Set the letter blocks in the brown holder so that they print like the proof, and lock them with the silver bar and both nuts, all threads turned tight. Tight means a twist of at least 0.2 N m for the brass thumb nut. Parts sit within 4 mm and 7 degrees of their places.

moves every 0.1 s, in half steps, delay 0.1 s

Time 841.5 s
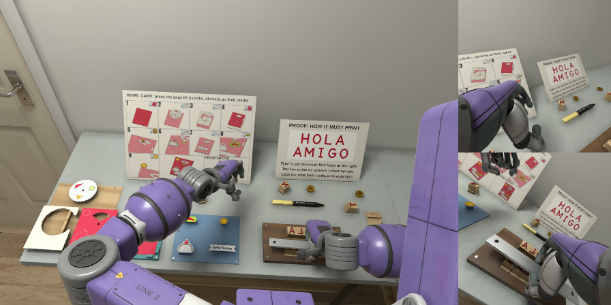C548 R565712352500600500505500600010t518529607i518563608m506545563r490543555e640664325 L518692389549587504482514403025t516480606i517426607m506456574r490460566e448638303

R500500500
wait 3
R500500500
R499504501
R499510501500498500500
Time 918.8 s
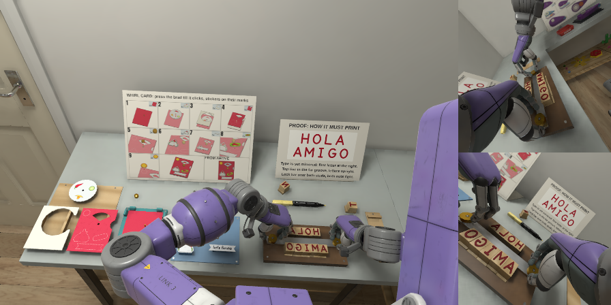C548 R588714358500600500494500600016t514532623i525561625m506565625r490543556e663657313 L540711360499600500402499482034t515478625i523429626m506429625r490460566e460653313

R503500500500524500500
R501500499500530500500t507529487
R501500499500528500500
R501500499500518500500
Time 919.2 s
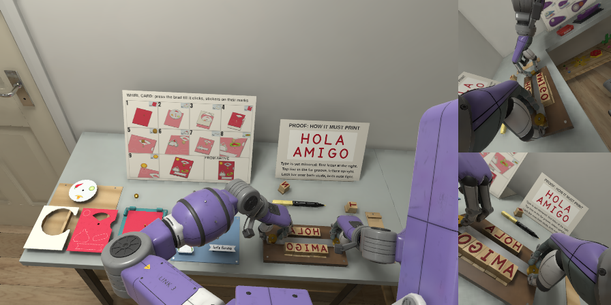C548 R588714358500600500507500600016t513532623i525561625m506565625r490543556e660659314 L541711360499600500402499482034t515478625i523429626m506429625r490460566e460653313

hold
hold
R501500499499504499500t509530487
R501500499499514499500
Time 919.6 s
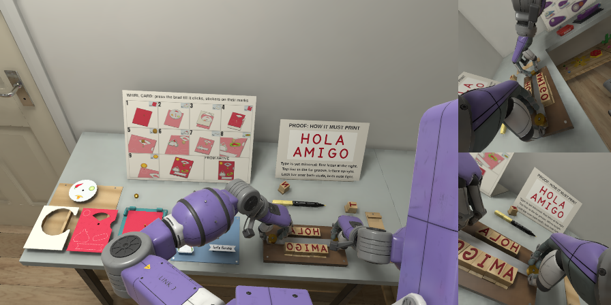C548 R588714358499600500515500599016t513532623i525561625m506565625r490543556e659661315 L541711360499600500402499482034t515478625i523429626m506429625r490460566e460653313

R501500499500522500500
R501500499500528500500e479510509
R501500499500528500500
R501500499500518500500t510530487i496483493m499481491
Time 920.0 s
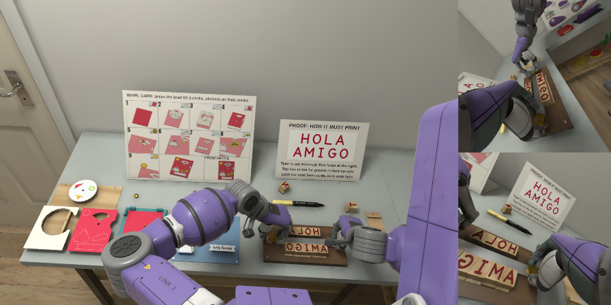C548 R588714358500600500527500596016t513532623i525562625m506565625r490543556e656663316 L541711360499600500402499482034t515478625i523429626m506429625r490460566e460653313

hold
hold
R501502499500504500500t512530487
R500502497499514499500
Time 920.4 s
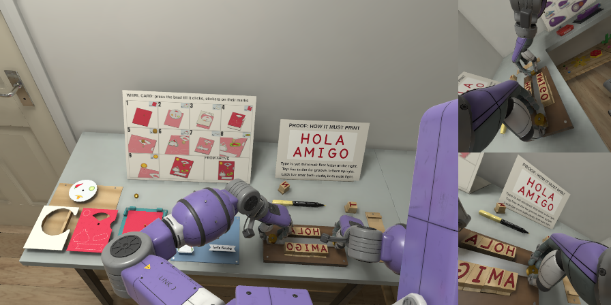C548 R588714358499600500535500594016t513532623i525561625m506564625r490543556e654663317 L541711360499600500402499482034t515478625i523429626m506429625r490460566e460653313

R500502497499524499500
R500502497500520500500
R500502497
hold
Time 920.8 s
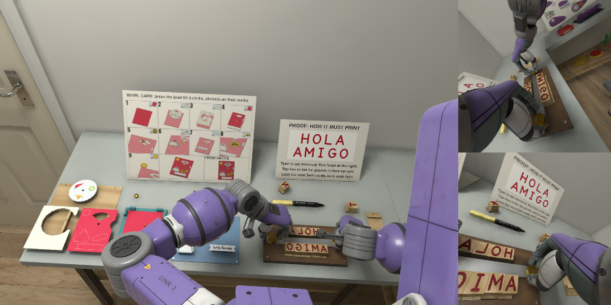C548 R588714358500600500544500590016t514532623i525562625m506564625r490543556e651665317 L541711360499600500402499482034t515478625i523429626m506429625r490460566e460653313

hold
R500504497499502499500
R497510497499510499500t502524488i497488495m499485493
R497510497499518499500
